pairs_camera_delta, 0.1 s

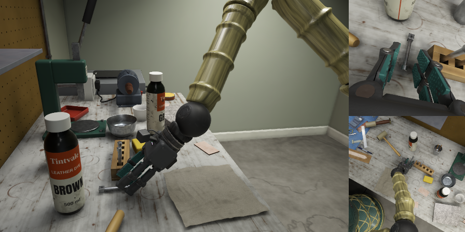R -120 165 653, -72 68 15, -17 -38 91, 35. Camera 432, 3 -93 -38

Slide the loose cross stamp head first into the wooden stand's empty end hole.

position x=+0 y=+0 z=+0 grip=-35
